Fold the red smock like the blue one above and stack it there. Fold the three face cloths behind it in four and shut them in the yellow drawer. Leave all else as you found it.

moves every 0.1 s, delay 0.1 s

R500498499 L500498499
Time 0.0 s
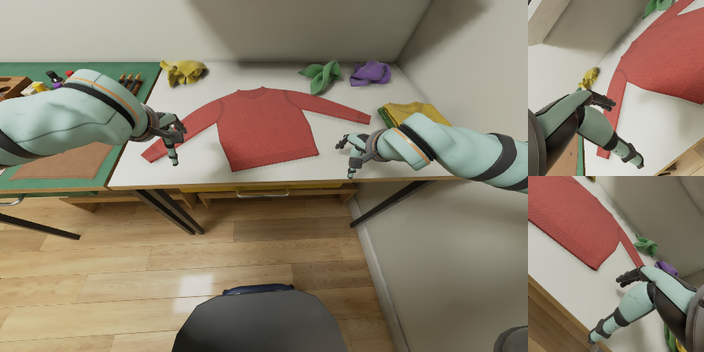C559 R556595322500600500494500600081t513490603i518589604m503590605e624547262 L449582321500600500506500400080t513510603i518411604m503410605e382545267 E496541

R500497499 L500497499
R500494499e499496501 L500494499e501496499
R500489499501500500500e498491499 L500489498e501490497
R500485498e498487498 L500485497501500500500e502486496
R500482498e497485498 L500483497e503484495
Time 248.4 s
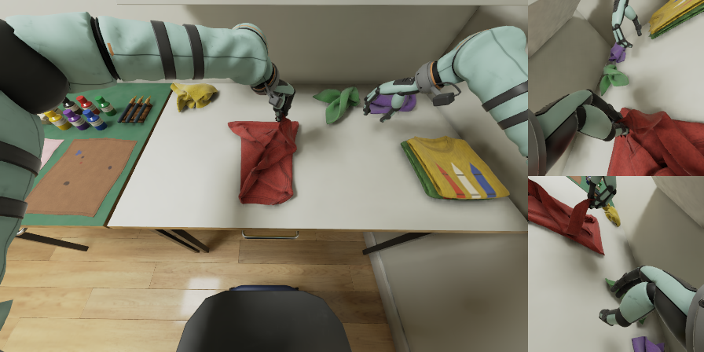C558 R578582353500600500428500570033t513516604i517562606m503562605e616556270 L510581350501600500427501431000t514471605i518458605m503463605e431523296 E500541

L479510513
L481512514500501500500
L483514514500501500500
L485516513500501500500
L487517512
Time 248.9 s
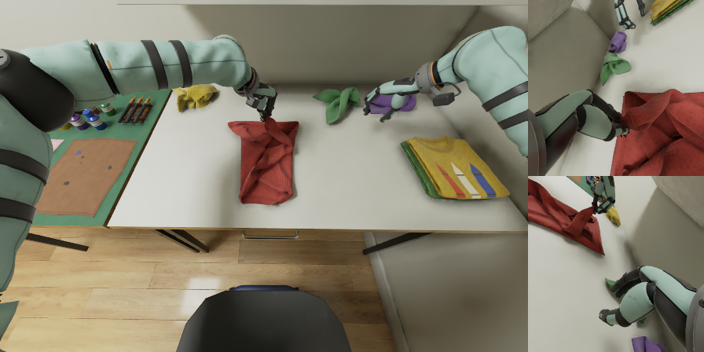C558 R578582353500600500428500570033t513516604i517562606m503562605e616556270 L499589359500600500425500433000t514471605i518458605m503463605e425532297 E500541

L488518510501501500500
L490518509e503516502
L492516508e505514502
L494513506e505513502
L497506502
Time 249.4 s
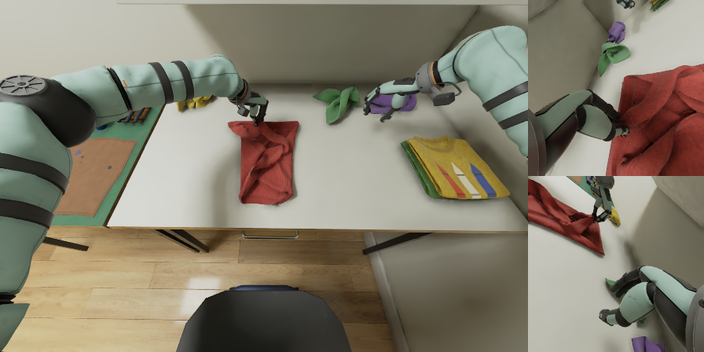C558 R578582352500600500428500570033t513516604i517562606m503562605e616556269 L495598364500600500425500434000t514471605i518458605m503463605e426538298 E500541

L498501499
hold
hold
hold
L497500499
L495501499
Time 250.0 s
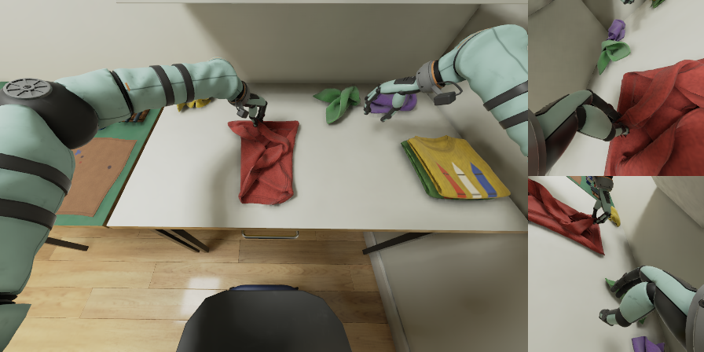C558 R578582352500600500428500570033t513516604i517562606m503562605e616556269 L494599365500600501425500434000t514471605i518458605m503463605e426540298 E500541

L493501499
L493501499499500499500
L494501499
L495501500
L496501499
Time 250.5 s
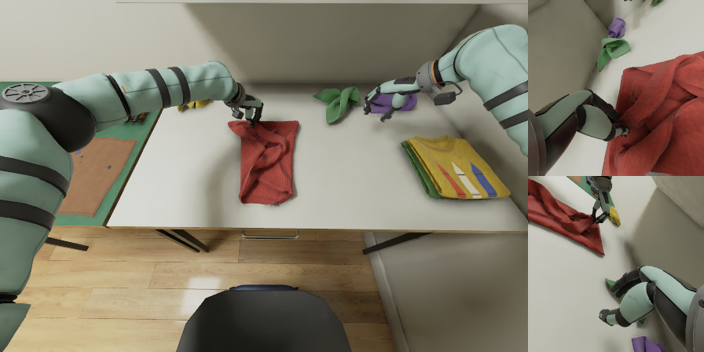C558 R578582352500600500428500570033t513516604i517562606m503562605e616556269 L491601365501600500425500434000t514471605i518458605m503463605e424541298 E500541

hold
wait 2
Lt504460476i496525485m501510493
Lt501479490i499508495m500495498
Lt499505498i500486500m500477502
Lt498515500i500483500m500476501
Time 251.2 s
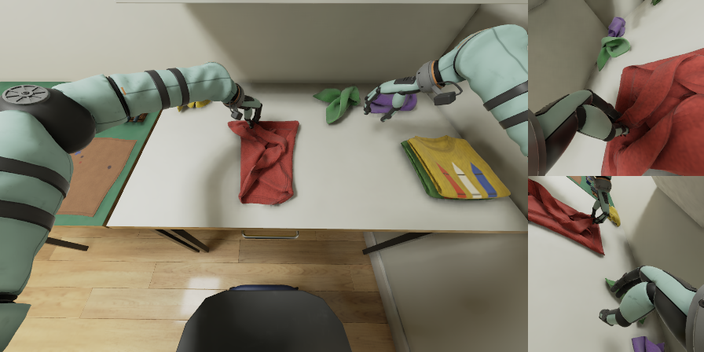C558 R578582352500600500428500570033t513516604i517562606m503562605e616556269 L491601365501600500425500434000t514470605i519456606m503459604e423541298 E500541

Lt498519500i499478499m500479500
Li499485499m500489499
Lt500506500i499493500m500496500
Lt500501500i500499500
hold
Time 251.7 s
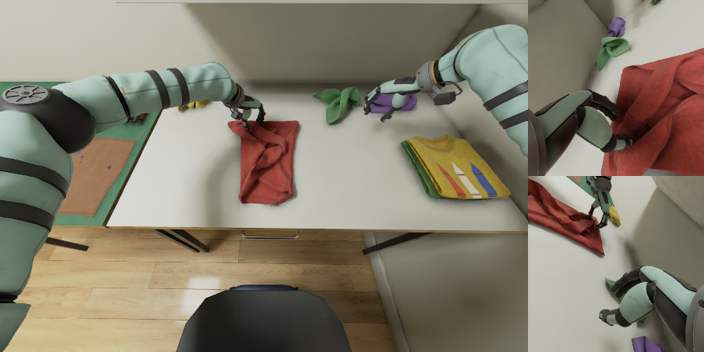C558 R578582352500600500428500570033t513516604i517562606m503562605e616556269 L491601365501600500425500434038t512486604i518435605m503436606e423541298 E500541

Lt500499500i500501500
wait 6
L498490499
L496481499
L494477498501499501500
L491477498
L485477499500501500500
